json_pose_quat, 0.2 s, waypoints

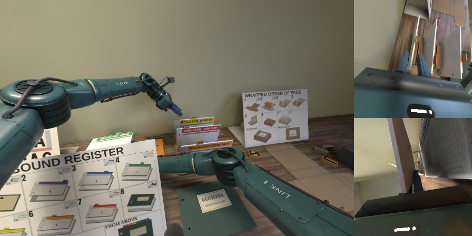R 490 302 67, 39 92 -9, 1 -10 -99, 5. L 624 -23 208, 10 -69 -71, -99 -14 0, 24. Base. Camera 119 -2 494, 84 -2 -54, -2 -100 0
{"right": {"position": [0.490, 0.302, 0.067], "rotation": [0.657, -0.727, 0.129, -0.150], "gripper": 0.005}, "left": {"position": [0.624, -0.023, 0.208], "rotation": [0.247, 0.699, -0.607, 0.286], "gripper": 0.024}, "base": [0.000, 0.000, 0.000]}

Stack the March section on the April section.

{"right": {"position": [0.490, 0.304, 0.060], "rotation": [0.658, -0.727, 0.128, -0.151], "gripper": 0.000}}
